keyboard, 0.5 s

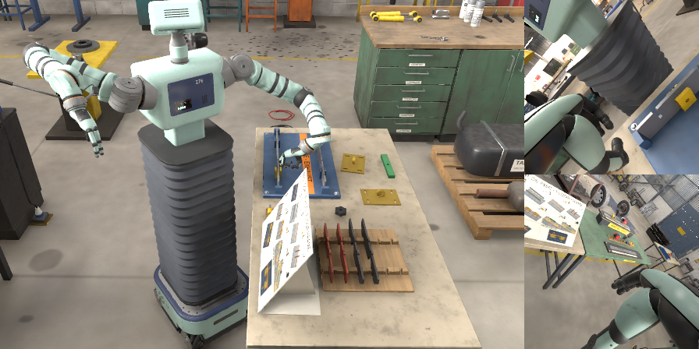R -499 716 1190, 0 100 0, 58 0 -81, 81, tips 13 -10 103, 18 89 104, 3 90 105. L 111 1024 1528, -10 100 1, 99 10 -4, 8, tips 15 -25 91, 15 -54 91, 5 -37 63. Base. Camera 1151, 0 57 82, 100 0 0

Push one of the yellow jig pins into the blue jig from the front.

R> s1 L> a9 f51 s86 q1
